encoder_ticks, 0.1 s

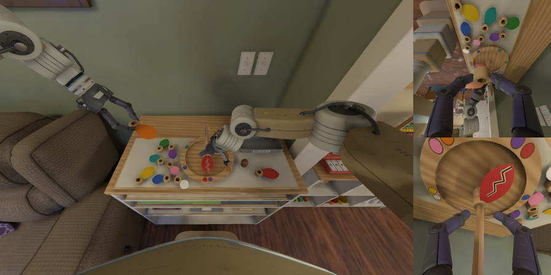R joints 80 6 -99 84 -55 -29 39, 470 -7 110, 42 26 -87, -52 85 1, 43, tips 0 -30 146, 0 29 147. L joints 119 44 -117 85 -61 43 -40, 446 258 306, 0 -50 -87, 100 0 0, 25, tips 0 21 145, 0 -21 146. Torso joints 627. Base. Head 0 49. Camera 96 3 634, 66 0 -75, 0 -100 0
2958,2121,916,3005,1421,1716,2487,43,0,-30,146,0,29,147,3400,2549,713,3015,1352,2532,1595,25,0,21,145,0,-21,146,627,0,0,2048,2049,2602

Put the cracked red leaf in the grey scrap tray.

2955,2113,912,2987,1432,1712,2476,43,0,-31,146,0,30,147,3400,2549,714,3015,1352,2532,1595,10,0,6,140,0,2,137,627,0,0,2048,2050,2601
